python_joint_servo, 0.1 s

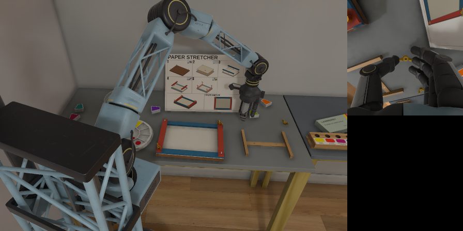R joints 0 51 -39 89 38 53 -46, 739 -314 55, 1 0 -100, 100 -9 1, 32, tips 0 -27 175, 30 22 177, 0 28 178, -30 22 177. Torso joints 448. Base. Camera -348 -398 864, 72 31 -62, 40 -92 0
arm.servo_j([-0.008, 0.888, -0.684, 1.552, 0.659, 0.933, -0.810])
arm.gripper.move(0.032)
arm.move_thumb(0.000, -0.027, 0.175)
arm.move_index(0.030, 0.022, 0.177)
arm.move_middle(0.000, 0.028, 0.178)
arm.move_ring(-0.030, 0.022, 0.177)
torso.move(0.448)
base.move(0.000, 0.000, 0.000)

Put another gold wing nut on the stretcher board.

arm.servo_j([-0.059, 0.784, -0.700, 1.642, 0.636, 0.885, -0.912])
arm.gripper.move(0.017)
arm.move_thumb(0.000, -0.022, 0.174)
arm.move_index(0.030, 0.021, 0.177)
arm.move_middle(0.000, 0.020, 0.176)
